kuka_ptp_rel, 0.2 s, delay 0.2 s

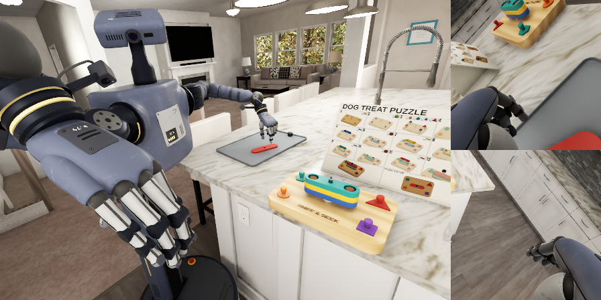R joints 45 124 -29 123 112 -58 15, 366 -439 1233, 0 0 -100, 100 0 0, 96, tips 15 -12 123, 21 106 124, 4 106 125, -13 107 122, -28 104 102. L joints 93 110 -106 111 115 -53 -54, 347 469 991, 0 -1 -100, -73 68 0, 33, tips 15 -13 124, 15 -80 126, 6 -44 74, -10 -40 66, -21 -39 60. Torso joints 760. Base. Camera 540 -584 1409, -35 85 -40, 94 34 -9

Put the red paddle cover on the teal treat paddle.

R: PTP_REL {A1 0.09, A2 0.06, A3 -0.04, A4 0.06, A5 0.04, A6 0.00, A7 -0.01}
L: PTP_REL {A1 -0.03, A2 0.31, A3 -0.29, A4 -0.61, A5 0.38, A6 -0.33, A7 -1.51}
L: GRIP(33.5)
